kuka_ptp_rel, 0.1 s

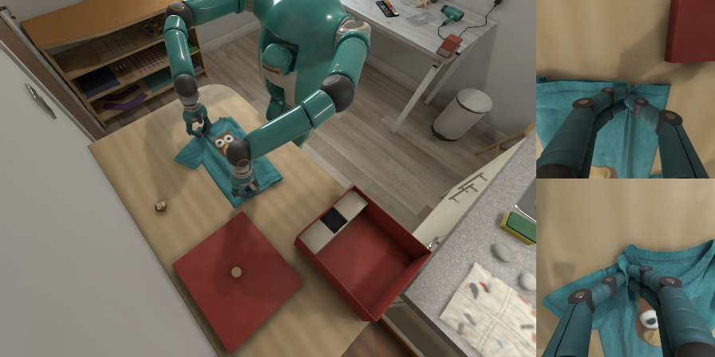R joints 95 34 -85 74 -85 79 71, 520 -55 18, 1 -1 -100, -98 21 -1, 0, tips 0 -9 145, 12 8 146, -12 8 146. L joints 99 48 -107 61 -65 70 14, 583 262 17, -1 1 -100, 98 -22 -1, 0, tips 0 6 144, 12 -4 146, -12 -5 146. Torso joints 486. Base. Camera 821 573 799, -37 -32 -87, -68 74 1

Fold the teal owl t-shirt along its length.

R: PTP_REL {A1 0.43, A2 0.49, A3 0.20, A4 1.08, A5 0.19, A6 0.34, A7 0.68}
L: PTP_REL {A1 0.65, A2 0.90, A3 -0.05, A4 1.48, A5 -0.13, A6 0.12, A7 0.62}
